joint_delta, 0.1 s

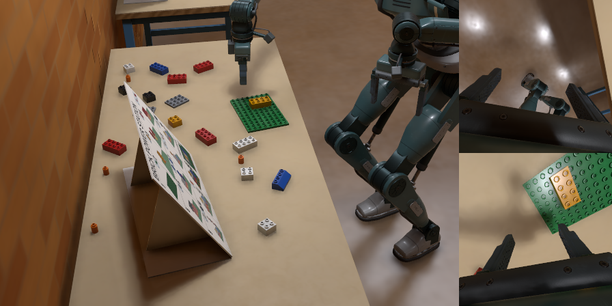R joints 88 18 -97 64 -88 82 -108, 575 -110 80, 1 0 -100, 44 90 0, 74. L joints 120 81 -115 116 -84 92 -114, 371 379 169, 0 1 -100, 51 -86 -1, 110. Torso joints 304. Base. Camera 1274 1438 977, -31 -76 -58, -91 41 -4

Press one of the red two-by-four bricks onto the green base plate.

R502556502495505505566508 L500500500500500500500500 B500500500
